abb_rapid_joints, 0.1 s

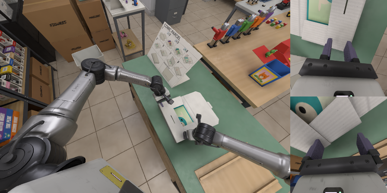R joints 88 40 -125 122 -117 69 61, 397 -202 892, 8 -15 -99, 47 -86 17, 94. L joints 72 33 -96 97 -89 51 -69, 493 46 914, -6 -50 -86, -81 54 -25, 36. Torso joints 400. Base. Camera 213 32 1528, 37 22 -90, 52 -86 0
T_ROB_R: MoveAbsJ [88.2,39.9,-124.5,121.7,-117.2,69.5,61.5], vmax, fine, tool0;
T_ROB_R: g_MoveTo 94.0;
T_ROB_L: MoveAbsJ [71.5,32.5,-96.1,96.6,-88.6,51.2,-68.8], vmax, fine, tool0;
T_ROB_L: g_MoveTo 35.7;
Set_torso [399.9];
Set_base [0.0,0.0,0.0];

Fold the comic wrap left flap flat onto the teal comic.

T_ROB_R: MoveAbsJ [88.1,39.7,-124.7,121.7,-117.3,69.6,61.5], vmax, fine, tool0;
T_ROB_L: MoveAbsJ [68.3,36.1,-93.1,97.7,-82.9,48.9,-76.4], vmax, fine, tool0;
Set_base [-0.1,0.3,0.0];
